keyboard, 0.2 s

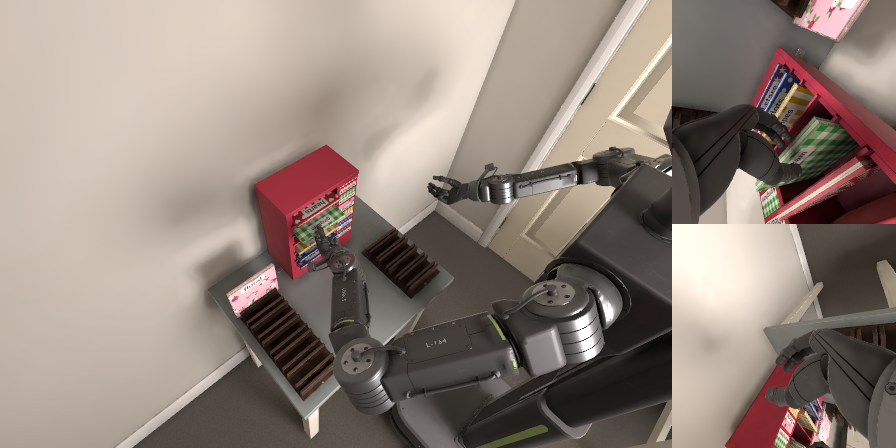R 344 844 813, -91 -14 38, -10 99 11, 29, tips 13 18 105, 20 61 106, 5 60 105, -8 33 55, -18 32 50. L -16 836 603, -35 -12 93, -1 -99 -13, 30, tips 12 -18 105, 20 -60 106, 6 -60 105, -8 -34 53, -18 -33 48. Base. Camera 1076, 3 80 60, 100 -4 0

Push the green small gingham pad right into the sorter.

L> d16 r8 s3 q1 j3 ring -1 0 1
